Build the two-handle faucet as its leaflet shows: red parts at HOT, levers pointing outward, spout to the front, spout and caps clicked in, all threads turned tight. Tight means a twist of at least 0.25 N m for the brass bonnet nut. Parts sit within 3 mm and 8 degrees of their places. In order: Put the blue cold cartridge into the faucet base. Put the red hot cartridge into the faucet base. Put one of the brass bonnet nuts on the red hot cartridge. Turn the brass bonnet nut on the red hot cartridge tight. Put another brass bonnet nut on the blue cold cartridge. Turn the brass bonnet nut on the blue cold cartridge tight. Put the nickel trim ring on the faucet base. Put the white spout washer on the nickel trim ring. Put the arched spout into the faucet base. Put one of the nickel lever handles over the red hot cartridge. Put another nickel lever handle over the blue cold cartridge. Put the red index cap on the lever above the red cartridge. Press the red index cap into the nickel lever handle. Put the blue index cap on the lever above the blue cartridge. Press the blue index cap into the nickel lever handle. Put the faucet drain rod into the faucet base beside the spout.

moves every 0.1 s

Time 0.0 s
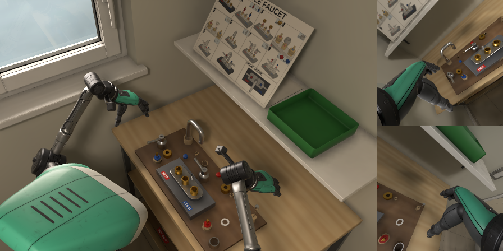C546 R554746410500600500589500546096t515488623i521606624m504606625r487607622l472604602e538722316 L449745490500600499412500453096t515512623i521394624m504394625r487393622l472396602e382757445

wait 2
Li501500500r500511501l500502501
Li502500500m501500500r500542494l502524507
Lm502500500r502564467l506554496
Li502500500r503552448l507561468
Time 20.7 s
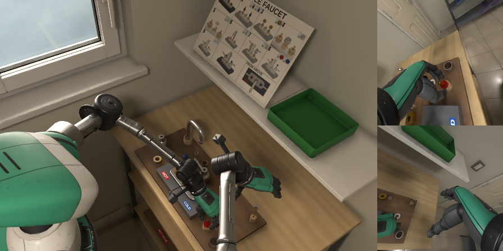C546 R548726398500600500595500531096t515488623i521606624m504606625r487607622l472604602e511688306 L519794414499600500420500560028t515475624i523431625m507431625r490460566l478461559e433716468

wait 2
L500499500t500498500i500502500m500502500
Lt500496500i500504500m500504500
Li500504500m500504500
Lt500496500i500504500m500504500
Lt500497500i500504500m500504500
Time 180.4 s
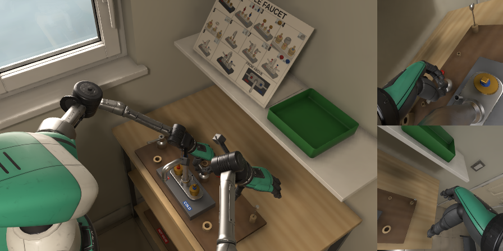C546 R548726398500600500595500531096t515488623i521606624m504606625r487607622l472604602e511688306 L517791467500600498401499485020t515471624i524434626m506438625r490460563l479461558e416708474

L500496500t501488497i499507498m500506498r500500497l501499497
L500489500t501487497
L498478504i499508498m500507498r500500497l500500498
L494468511m499507497r500500497l500500498
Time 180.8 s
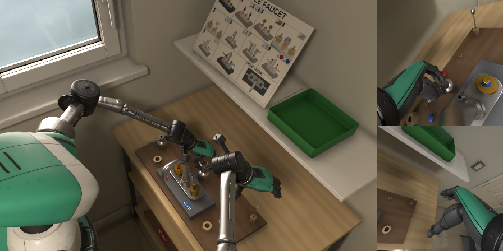C546 R548726399500600500595500531096t515488623i521606624m504606625r487607622l472604602e511688306 L517785468500600499401499485016t516468624i524436625m506439625r490460560l479461555e415707475

L487461519t500487496i499507498l500500498
L479459526m499507497r500499497l500499498
L473463525t501485495i499507498m500508497l500499498
L469468517t501483494i499508497m500509496
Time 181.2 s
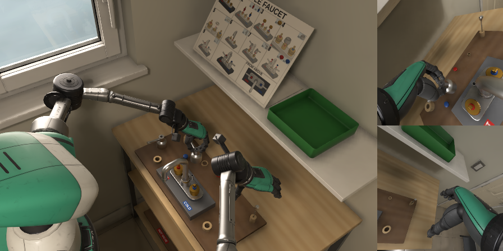C546 R548726399500600500595500531096t515488623i521606624m504606625r487607622l472604602e511688306 L509771477500600499401500485015t515468624i524436625m505439625r490459557l479460553e403702476

L468475503t501482494r500499499l500499499
L469481488i499509498l500499499
L473487476
L478493470499500500500r499499499
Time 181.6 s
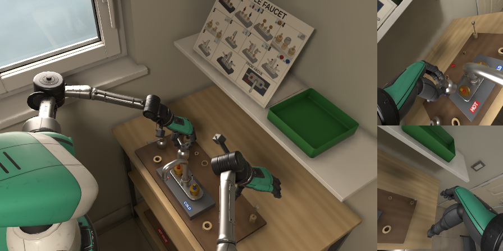C546 R548726399500600500595500531096t515488623i521606624m504606625r487607622l472604602e511688306 L497763474500600499401500485015t515468624i524437625m506439625r490458557l478459551e389699475

L484501472
L491509481
L496514490
L499514496
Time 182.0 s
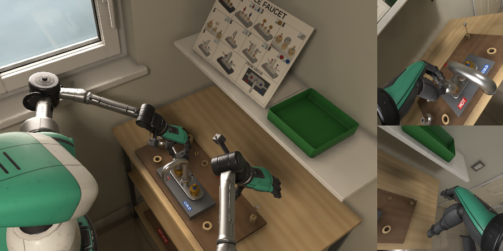C546 R548726398500600500595500531096t515488623i521606624m504606625r487607622l472604602e511688306 L492766465500600498401500485015t515468624i524437625m506439625r490458556l478458551e386699474

L500509499
L500504500
hold
hold
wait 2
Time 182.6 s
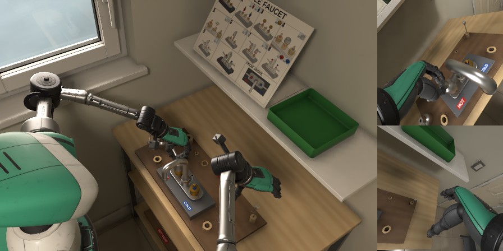C546 R548726399500600500595500531096t515488623i521606624m504606625r487607622l472604602e511687306 L492768465500600498401500485015t515468624i524437625m506439625r490458556l478458551e387699474

L500499500501498500500
L500499500502495499500
L499501500503493498500
L499503500503492497500
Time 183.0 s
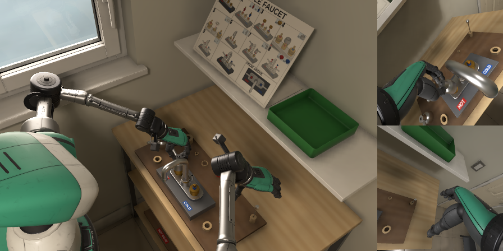C546 R548726399500600500595500531096t515488623i521606624m504606625r487607622l472604602e511688306 L492768466502600500402502479015t515468624i524437625m506439625r490458556l478458551e386699474

L499504500503493497500
L500505500
L500505500
L500505500
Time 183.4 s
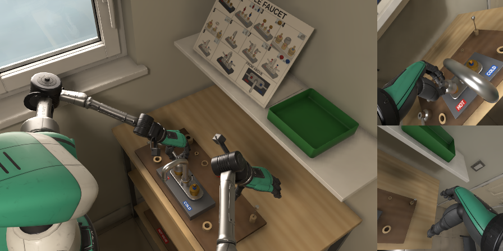C546 R548726399500600500595500531096t515488623i521606624m504606625r487607622l472604602e511688306 L492771466504600503404505473015t515468624i524437625m506439625r490458556l478458551e387699474

L499504500t502483495i498509497
L500504499
L500505499
L500505500
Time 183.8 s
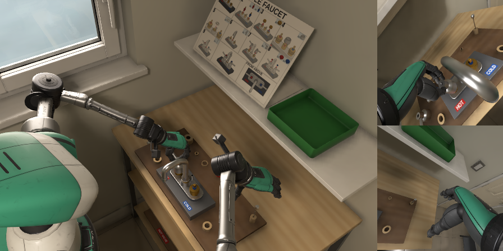C546 R548726398500600500595500531096t515488623i521606624m504606625r487607622l472604602e511688306 L492773466504600503404505473015t515468624i524437625m506439625r490458556l478458551e387700474

L499505500
L499505500
L500505500
L500505500
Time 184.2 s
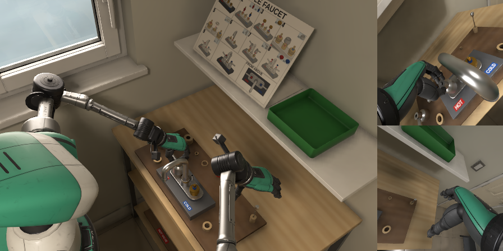C546 R548726398500600500595500531096t515488623i521606624m504606625r487607622l472604602e511688306 L492775466504600503404505473015t515468624i524437625m506439625r490458556l478458551e388700474

L500504500
L500503500
L500502500
L500502500
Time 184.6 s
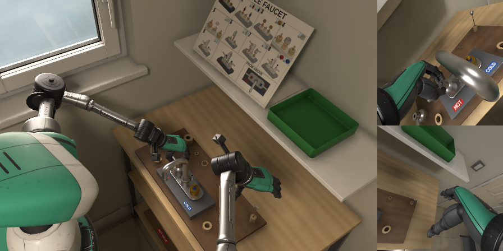C546 R548726398500600500595500531096t515488623i521606624m504606625r487607622l472604602e511688306 L492777466504600503404505473015t515468624i524437625m506439625r490458556l478458551e388700474

L500502500
hold
hold
L500502500t501491498i499504499m500505498
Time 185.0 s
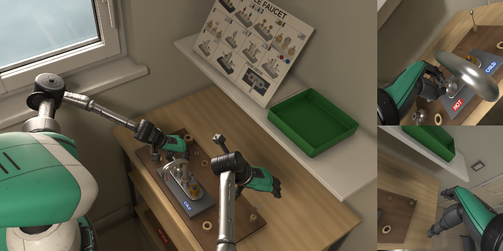C546 R548726398500600501595500531096t515488623i521606624m504606625r487607622l472604602e511688306 L492777466504600503404505473015t515468624i524437625m506440625r490458556l478458551e388700474

Lt500501500i500501500m500501500
L500501500i500499500m500499500
L500499500t500501500i500498500m500498500
L499494500t500501500i500497500m500498500
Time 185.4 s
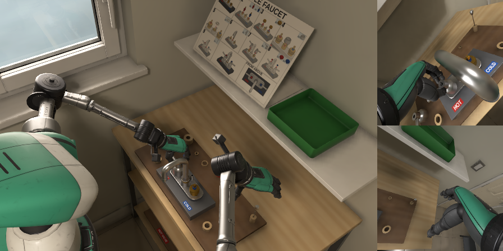C546 R548726398500600501595500531096t515488623i521606624m504606625r487607622l472604602e511688306 L492777466504600503404505473019t514471624i524436625m506438625r490458556l478458551e389701474

L499488501500499500500t500502500i500497500m500497500
L498483505500493500500t500509500i500492500m500491500r500500503l500501501
L496481511500486501500m500491500r500501504l501502505
L492484519499478501500i500495500r500502507l500501504
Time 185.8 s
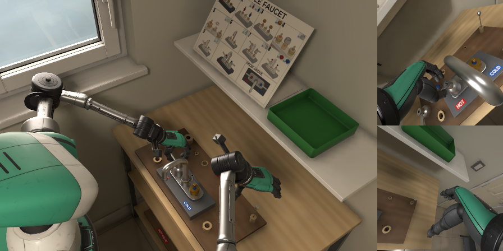C546 R548726398500600500595500531096t515488623i521606624m504606625r487607622l472604602e511688306 L491771468503600503407504464033t514477625i524429625m506430625r490458558l478460553e387699474

L488489527499471501500t501502500l500501503
L487495531500465500500m501499500r500499503l500500502
L487498532500462500500r500500502
L487501531499460501500r500500502l501500502
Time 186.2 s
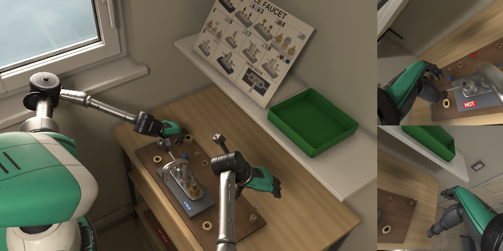C546 R548726398500600500595500531096t515488623i521606624m504606625r487607622l472604602e511688306 L486768480502600503433504426037t515479625i524427625m506427625r490459563l478460556e386699474

L488503530499460501500r500501503
L488505529500460501500r500500502l501500502
L488506529500459500500r500500501e523501505
L488507529499460500500
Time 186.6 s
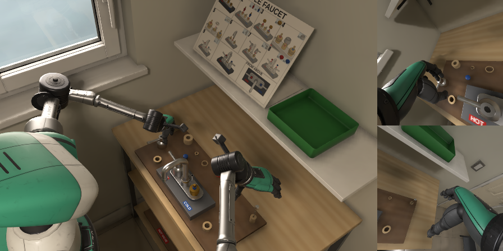C546 R548726398500600500595500531096t515488623i521606624m504606625r487607622l472604602e511687306 L481770492500600502484502401037t515479625i524427625m507427625r490459566l479460559e394701475

L488507530500461500500l500501501
L486513529499463501500
L488515528500466500500l500500501
L491518523500472500500
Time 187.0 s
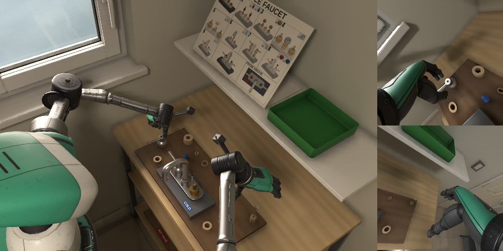C546 R548726398500600500595500531096t515488623i521606624m504606625r487607622l472604602e511687306 L476775504500600501537500407037t515479625i524427625m507427625r490459566l478461560e403702476

L494519516500479500500
L496516508500488500500
L498511503501495500500
L499506500
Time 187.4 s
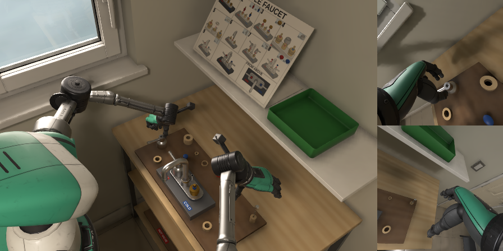C546 R548726399500600500595500531096t515488623i521606624m504606625r487607622l472604602e511687306 L474781508500600501555500417037t515479625i524427625m507427625r490459566l478461560e408704476

hold
hold
hold
hold
L500504499
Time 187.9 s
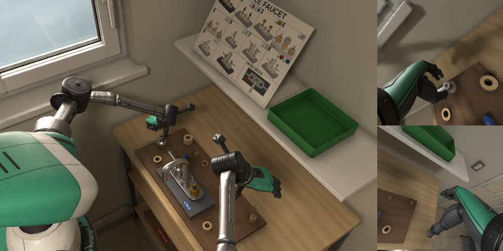C546 R548726398500600500595500531096t515488623i521606624m504606625r487607622l472604602e511687306 L474782508500600501555501416037t515479625i524427625m507427625r490459566l478461560e408705476

L500510499499500499500
L500516499
L500517500
L500514500
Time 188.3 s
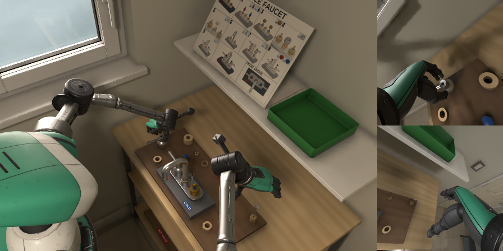C546 R548726399500600500595500531096t515488623i521606624m504606625r487607622l472604602e511687306 L474789508501600500555500416037t515479625i524427625m507427625r490459566l478461560e410706475

L500510500
L499505500
hold
hold
hold
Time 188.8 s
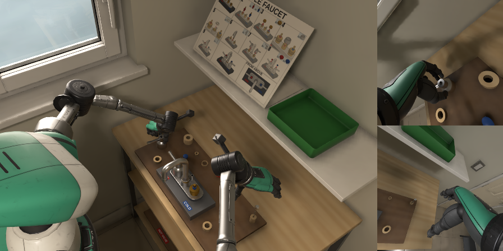C546 R548726398500600500595500531096t515488623i521606624m504606625r487607622l472604602e511687306 L474791508501600500555500417037t515479625i524427625m507427625r490459566l478461560e411707475

Lt500494500i500505500m500505500
hold
Li500505500m500505500
Lt500495500i500505500m500505500
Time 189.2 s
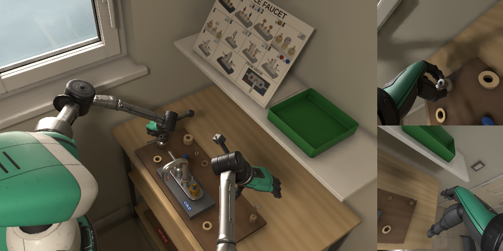C546 R548726398500600500595500531096t515488623i521606624m504606625r487607622l472604602e511687306 L474791508501600500555500416026t515474625i524432625m507432625r490459566l478461560e411707475

Lt500495500i500505500m500505500
Lt500495500i500505500m500505500
Lt499500500i500505500m500501500
Lt500493498i499503499m499504498r500500499l501500499
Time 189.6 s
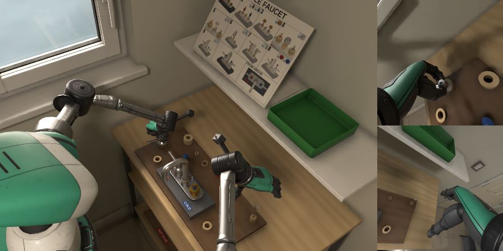C546 R548726399500600500595500531096t515488623i521606624m504606625r487607622l472604602e511687306 L474790508501600500555500417021t515472625i524437626m507435626r490459566l478461560e410707475

Lt501485495i499506498m499507497r500500497l501500497
Lt503478493i498508497m499509496
L501496499t502481494i498509497r500500497l501500497
L501491499500502500500t502481494i498511497m500509497r500500497l501500497
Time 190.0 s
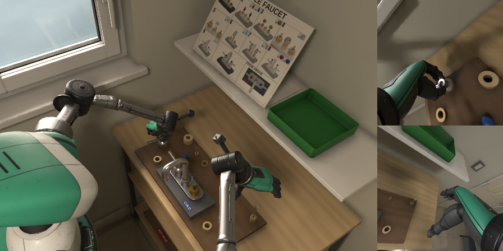C546 R548726399500600500595500531096t515488623i521606624m504606625r487607622l472604602e511687306 L474790508501600500555500416014t515467624i524435626m506440624r490460563l479461556e410707475

L505484498500506500500i498512496
L511478495500513500500i498513496m500506498r500500497l500500498
L518473490500521500500r500499497l500500498
L521471488500528500500
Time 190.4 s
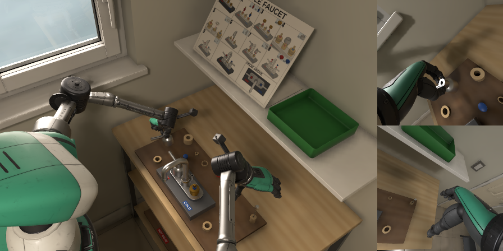C546 R548726399500600500595500531096t515488623i521606624m504606625r487607622l472604602e511687306 L478782506501600500539500408014t514467624i523436626m506440624r490460560l479461554e408705476

L523470486500532500500t503483494m500505498r500499497l500499498
L522471485500535500500
L520472484500537500500
L518474484500538500500r500499499l500499499
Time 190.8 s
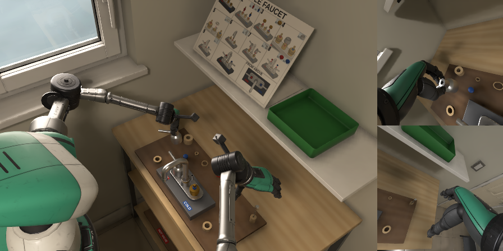C546 R548726399500600500595500531096t515488623i521606624m504606625r487607622l472604602e511687306 L488769499500600500485500401014t514466624i523436626m506440624r490459557l479460552e401702476

L517474484500538499500
L516475484500539499500
L516476483500540500500
L515476483499540500500
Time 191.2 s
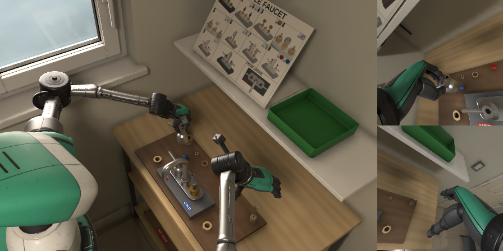C546 R548726399500600500595500531096t515488623i521606624m504606625r487607622l472604602e511687306 L494760493500600500440500420014t514466624i523436626m506440624r490458557l478459551e394699475

L514477483499541500500
L513477483499541499500i498514495r499499499l500499500
L513478482499541499500
L512479482499541499500
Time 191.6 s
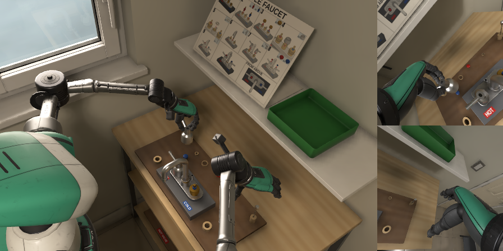C546 R548726399500600500595500531096t515488623i521606624m504606625r487607622l472604602e511687306 L500750485500600500403500474013t514467624i524436625m506440624r489457556l478458551e392698475

L512479481499541500500
L511480480499541500500e518496503
L511480479499541500500e524495503
L510481478499542500500e529495502
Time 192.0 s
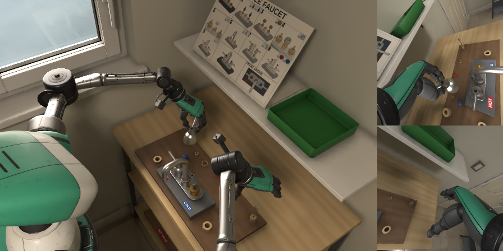C546 R548726399500600500595500531096t515488623i521606624m504606625r487607622l472604602e511687306 L505742477499600500405500533013t514467624i524436625m506440624r489457556l478458551e399697476

L509483476499542500500
L509483476499541500500t505484494m500504498
L508485474500541501500
L506487472500541501500
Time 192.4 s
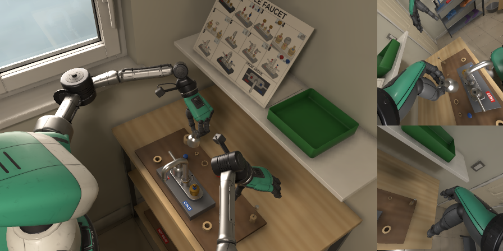C546 R548726399500600500595500531096t515488623i521606624m504606625r487607622l472604602e511687306 L508736466499600500440499580014t515467623i524436625m506441624r489457556l478458551e413696476

L505490470500541501500
L504494469499541501500e539496489
L502500468499541501500e538497488
L501507469500540500500e535500487
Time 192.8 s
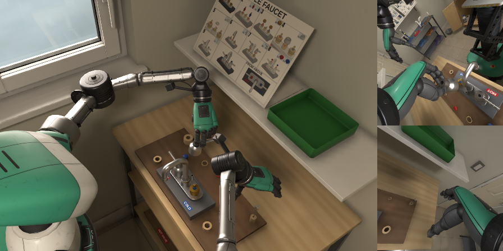C546 R548726399500600501595500531096t515488623i521606624m504606625r487607622l472604602e511687306 L509734454499600500495500600014t516467623i524436626m506441624r489457556l478458551e429695472

L499518473500539501500t502484495i498515495m500503499e533506486
L499522477500538500500e530506486
L497531481500537501500e526510486
L497534485500536500500e524511486
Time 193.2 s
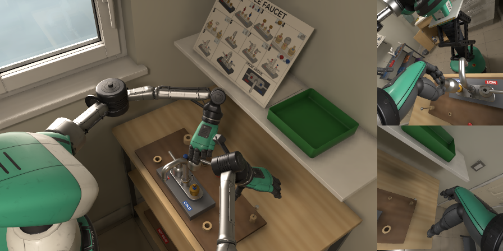C546 R548726398500600500595500531096t515488623i521606624m504606625r487607622l472604602e511688306 L509745445499600500547500588014t514467624i524436625m506441624r489457556l478458551e441698466

L498536490500534500500e522512485
L498537493500531500500e518512486
L498537496500526501500e516512487
L499534498500519500500e511511490
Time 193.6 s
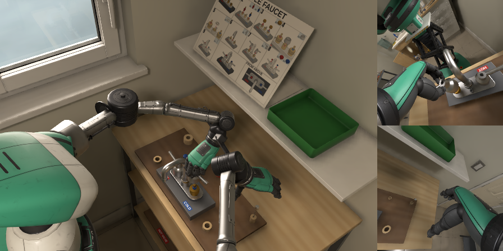C546 R548726398500600500595500531096t515488623i521606624m504606625r487607622l472604602e511687306 L508761442499600500579501562013t514467624i524436625m506441624r489457556l478458551e449703460

L500526499500511500500
L499518500
L499510500
hold
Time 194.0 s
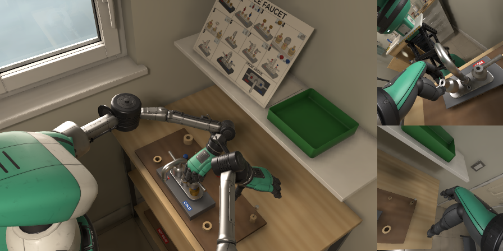C546 R548726399500600500595500531096t515488623i521606624m504606625r487607622l472604602e511687306 L508768442499600500582501557013t514467624i524436625m506441624r489457556l478458551e451706458

Lt505483495
hold
hold
hold
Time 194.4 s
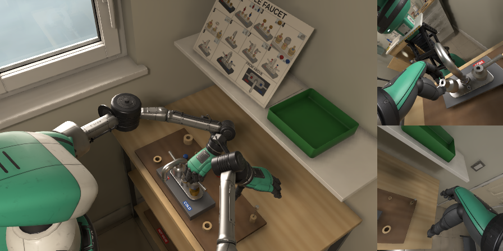C546 R548726398500600500595500531096t515488623i521606624m504606625r487607622l472604602e511687306 L508768442499600500582501557014t515467624i524436625m506441624r489457556l478458551e451706458

L500500499498501499500
L500500499494501499500m500502500
L500500498491502499500
L501499498490502498500
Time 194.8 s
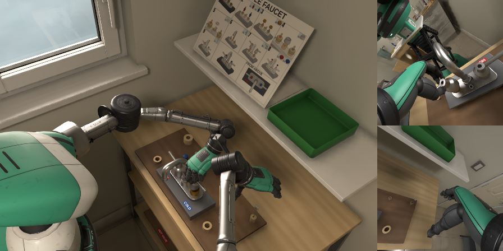C546 R548726398500600500595500531096t515488623i521606624m504606625r487607622l472604602e511687306 L509768441500600491584505555013t515467624i524436625m506441625r489457556l478458551e451707458

L501501498492502498500
L500503500
L500505500
L500505500
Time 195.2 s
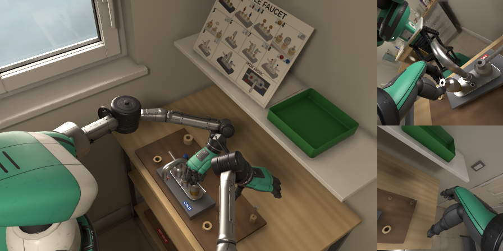C546 R548726399500600500595500531096t515488623i521606624m504606625r487607622l472604602e511687306 L509770441502599486584506554013t515467624i524436625m506441625r489457556l478458551e451708458

L500505499
L499505499
L499505500
L500505500
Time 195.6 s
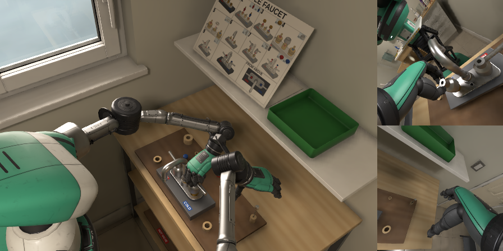C546 R548726398500600500595500531096t515488623i521606624m504606625r487607622l472604602e511687306 L509772441501599486584506554013t515467624i524436625m506441625r489457556l478458551e451710458

L500505500
L500505500
L500505500
L500505500
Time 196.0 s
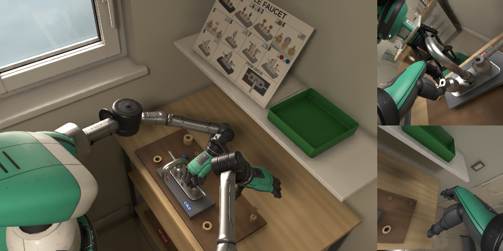C546 R548726398500600500595500531096t515488623i521606624m504606625r487607622l472604602e511687306 L509774441501599486584506554013t515467624i524436625m506441625r489457556l478458551e452711457

L499505500
L499505500
L500505499t503484494i497516494
L500503499
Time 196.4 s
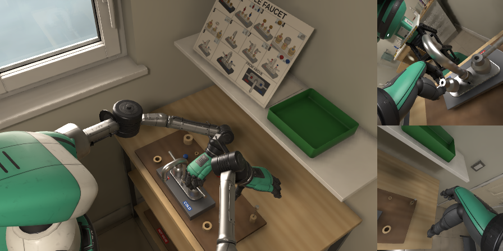C546 R548726399500600500595500531096t515488623i521606624m504606625r487607622l472604602e511687306 L509776441501599486584506554013t515467624i524436625m506441625r489457556l478458551e452712457

L500502500
L500502500
L500502499
hold
hold
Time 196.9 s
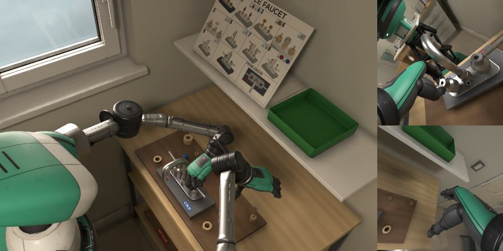C546 R548726399500600500595500531096t515488623i521606624m504606625r487607622l472604602e511687306 L509777441501599486584506554013t515467624i523436625m506441625r489457556l478458551e452712456

L500502500t503487496i498512496m500501499
Lt501496499i499504499m500501500
L500501499t500501500i500499500m500499500
L500499499t500501500i500499500
L500494500t500502500i500498500m500497500
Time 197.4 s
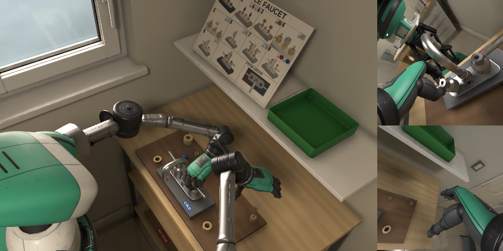C546 R548726398500600500595500531096t515488623i521606624m504606625r487607622l472604602e511687306 L509777441501599486584506554017t515469624i524434626m506440625r489457556l478458551e452712456

L500488500500498500500t500502500i500498500m500497500
L502481501500493500500t500506500i500495500m500492500r500501501l500501501e497490506
L503477503501488501500t500508500i500493500m500490500r500500503l500500503
L507481510501482501500i500496500r500501504l500501504
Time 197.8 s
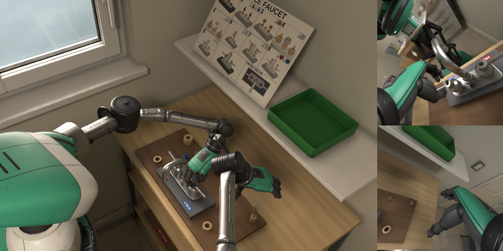C546 R548726398500600500595500531096t515488623i521606624m504606625r487607622l472604602e511687306 L510771441502599487579506561028t515474624i524429626m506433625r490458557l478458552e450709459

L512488515502478500500r501503504l501502506
L517499520502472500500r500502505
L519507522502467501500r500501505l501501502
L518514522503463502500l500500502
